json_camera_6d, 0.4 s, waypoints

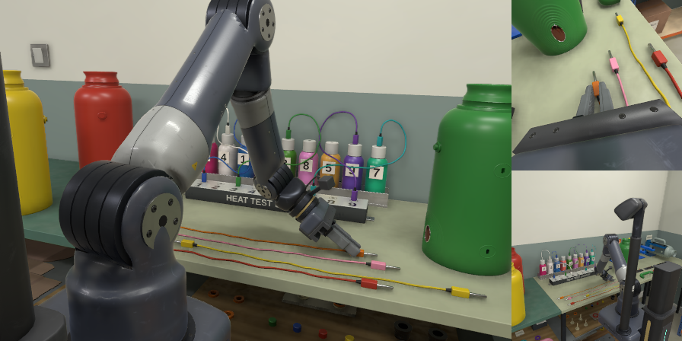R 207 165 826, 76 65 -8, -30 23 -93, 12. Base. Camera 375, 2 -97 -25
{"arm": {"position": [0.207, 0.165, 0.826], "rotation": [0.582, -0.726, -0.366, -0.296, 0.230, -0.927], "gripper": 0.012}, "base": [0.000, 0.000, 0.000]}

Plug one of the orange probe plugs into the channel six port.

{"arm": {"position": [0.207, 0.152, 0.825], "rotation": [0.581, -0.727, -0.366, -0.297, 0.230, -0.927], "gripper": 0.000}, "base": [0.000, -0.001, 0.000]}
